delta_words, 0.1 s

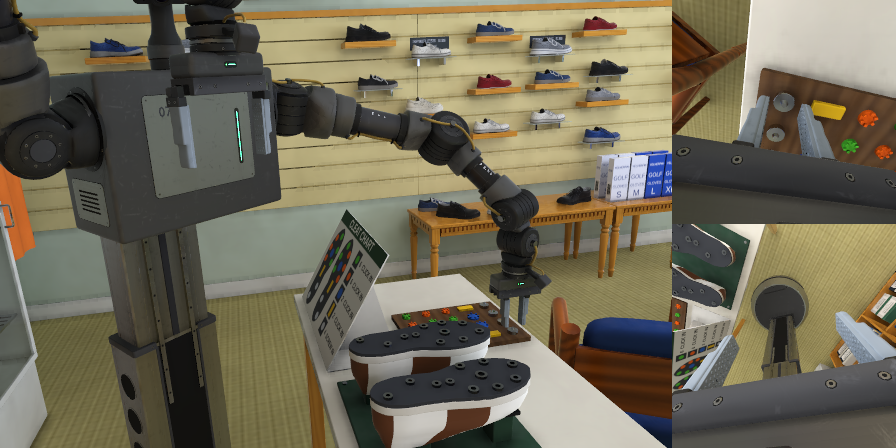R -145 86 661, 0 100 0, -65 0 -76, 110. L 406 596 1131, 0 100 0, -98 0 -20, 34. Base. Camera 1442, -1 28 96, 100 5 0

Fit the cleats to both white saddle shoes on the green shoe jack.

R right 0 L down 9 B500500500
